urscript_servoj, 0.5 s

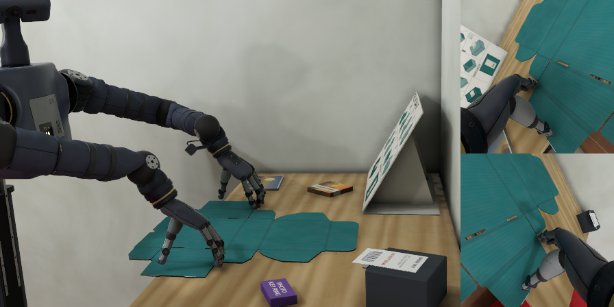R joints 87 51 -107 106 53 -54 47, 553 -220 20, -5 -17 -98, 93 34 -11, 96, tips 15 -12 123, 21 106 124, 4 106 126, -13 107 122, -28 104 102. L joints 59 50 -71 106 47 -68 33, 552 218 20, -6 17 -98, -93 34 11, 96, tips 15 12 123, 22 -104 125, 4 -106 125, -13 -107 122, -28 -104 102. Torso joints 664. Base. Camera 975 -1390 510, -26 94 -21, 97 25 -6
servoj([1.5110, 0.8861, -1.8690, 1.8443, 0.9201, -0.9372, 0.8269]) # right
rq_move(0) # right
set_thumb([0.015, -0.012, 0.123]) # right
set_index([0.021, 0.106, 0.124]) # right
set_middle([0.004, 0.106, 0.126]) # right
set_ring([-0.013, 0.107, 0.122]) # right
set_little([-0.028, 0.104, 0.102]) # right
servoj([1.0276, 0.8796, -1.2397, 1.8435, 0.8163, -1.1837, 0.5818]) # left
rq_move(0) # left
set_thumb([0.015, 0.012, 0.123]) # left
set_index([0.022, -0.104, 0.125]) # left
set_middle([0.004, -0.106, 0.125]) # left
set_ring([-0.013, -0.107, 0.122]) # left
set_little([-0.028, -0.104, 0.102]) # left
set_torso([0.664])
set_base([0.000, 0.000, 0.0000])

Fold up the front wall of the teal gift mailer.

servoj([1.5422, 0.9068, -1.8542, 1.8859, 0.9566, -0.9773, 0.8131]) # right
set_thumb([0.015, -0.011, 0.124]) # right
set_index([0.021, 0.103, 0.125]) # right
set_middle([0.005, 0.103, 0.126]) # right
set_ring([-0.013, 0.105, 0.122]) # right
set_little([-0.028, 0.103, 0.103]) # right
servoj([1.0588, 0.8835, -1.2233, 1.8601, 0.8629, -1.2251, 0.5611]) # left
set_index([0.021, -0.106, 0.124]) # left
set_middle([0.004, -0.105, 0.126]) # left
set_base([0.000, 0.000, 0.0003])
